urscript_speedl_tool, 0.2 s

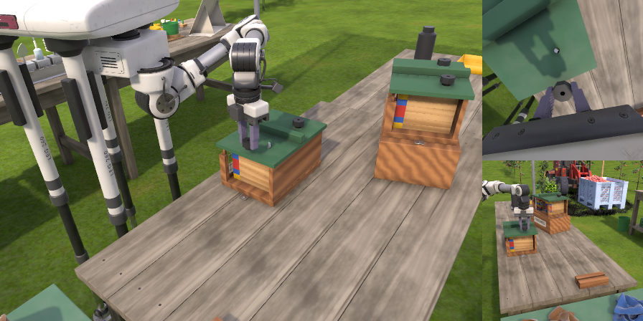R -3 479 855, 0 100 0, 62 0 -78, 33. Base. Camera 672, -3 53 85, 100 5 0

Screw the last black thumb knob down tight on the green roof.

speedl(in_tool([0.127, 0.041, -0.034, -0.01, -0.02, -1.60]), a=5)
rq_move(252)
set_base([0.000, 0.000, 0.00])
